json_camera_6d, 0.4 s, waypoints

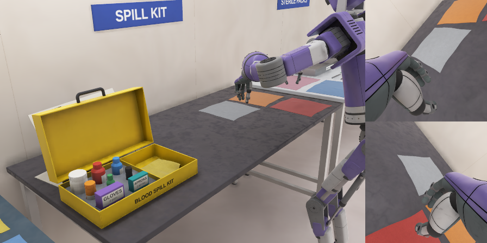R 610 -222 1923, 3 94 35, -99 -2 15, 40, tips 15 19 124, 24 75 125, 6 74 125, -10 40 66. L 297 -109 1663, 4 94 34, 32 32 -89, 39, tips 15 -20 124, 23 -74 126, 6 -74 125, -10 -40 66. Base. Camera 649, -4 -94 -35
{"right": {"position": [0.610, -0.222, 1.923], "rotation": [-0.151, 0.348, -0.925, -0.988, -0.024, 0.152], "gripper": 0.040, "thumb": [0.015, 0.019, 0.124], "index": [0.024, 0.075, 0.125], "middle": [0.006, 0.074, 0.125], "ring": [-0.010, 0.040, 0.066]}, "left": {"position": [0.297, -0.109, 1.663], "rotation": [0.948, -0.143, 0.286, 0.318, 0.316, -0.894], "gripper": 0.039, "thumb": [0.015, -0.020, 0.124], "index": [0.023, -0.074, 0.126], "middle": [0.006, -0.074, 0.125], "ring": [-0.010, -0.040, 0.066]}, "base": [0.000, 0.000, 0.000]}

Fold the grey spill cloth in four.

{"right": {"position": [0.546, -0.206, 1.958], "rotation": [-0.308, 0.340, -0.889, -0.951, -0.087, 0.296], "gripper": 0.033, "thumb": [0.015, 0.021, 0.124], "index": [0.024, 0.072, 0.126], "middle": [0.006, 0.073, 0.125], "ring": [-0.010, 0.040, 0.066]}, "left": {"position": [0.276, -0.109, 1.732], "rotation": [0.906, -0.175, 0.385, 0.422, 0.302, -0.855], "gripper": 0.031, "thumb": [0.015, -0.022, 0.124], "index": [0.023, -0.073, 0.125], "middle": [0.006, -0.073, 0.125], "ring": [-0.010, -0.040, 0.066]}, "base": [0.000, 0.000, 0.000]}
